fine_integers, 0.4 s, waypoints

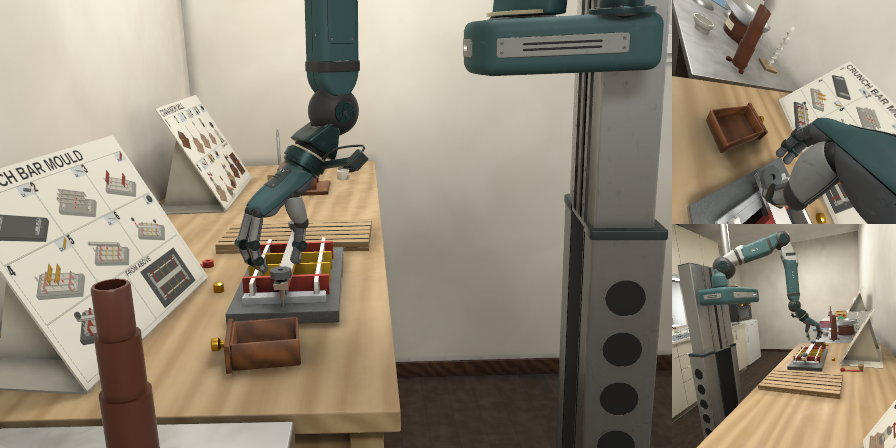R 433 297 99, -1 0 -100, 81 59 -1, 40, tips 15 20 124, 24 74 125, 7 74 125. Base. Camera 183 1248 412, 16 -95 -26, -99 -15 -5
43346,29658,9883,-14156,-27976,69,3952,1544,1951,12396,2367,7397,12475,682,7410,12507,0,0,0

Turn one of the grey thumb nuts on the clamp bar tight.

43035,29449,8172,-14108,-28087,6,3975,1558,1935,12395,2364,7403,12473,679,7416,12503,-2,0,3
